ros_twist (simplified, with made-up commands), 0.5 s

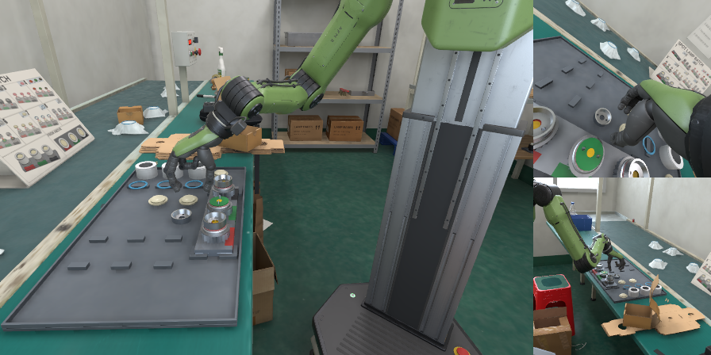R 439 -406 840, 3 -5 -100, 66 -75 5, 48, tips 15 15 125, 24 79 125, 7 78 125, -10 40 66. Base. Camera 813 109 1150, -70 -57 -43, -63 77 1

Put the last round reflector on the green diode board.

twist: {linear: {x: 0.056, y: -0.002, z: -0.058}, angular: {x: 0.05, y: 0.00, z: 0.06}}
gripper: {position: 0.048}
thumb: {thumb_x: 0.000, thumb_y: 0.000, thumb_z: 0.000}
index: {index_x: 0.000, index_y: 0.000, index_z: 0.000}
middle: {middle_x: 0.000, middle_y: 0.000, middle_z: 0.000}
ring: {ring_x: 0.000, ring_y: 0.000, ring_z: 0.000}
cmd_vel: {linear: {x: 0.000, y: 0.000}, angular: {z: 0.000}}
